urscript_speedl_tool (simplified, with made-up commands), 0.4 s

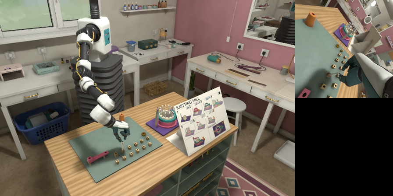R -118 761 853, 14 98 -15, 78 -1 63, 5, tips 15 32 125, 15 62 126, 6 43 74, -10 40 66, -21 39 59. Base. Camera 1672, 1 51 86, 100 -2 0

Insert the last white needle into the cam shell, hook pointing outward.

speedl(in_tool([0.007, 0.000, 0.025, -0.01, -0.01, -0.01]), a=5)
rq_move(241)
set_thumb([0.000, 0.000, 0.000])
set_index([0.000, 0.000, 0.000])
set_middle([0.000, 0.000, 0.000])
set_ring([0.000, 0.000, 0.000])
set_little([0.000, 0.000, 0.000])
set_base([0.000, 0.000, 0.000])
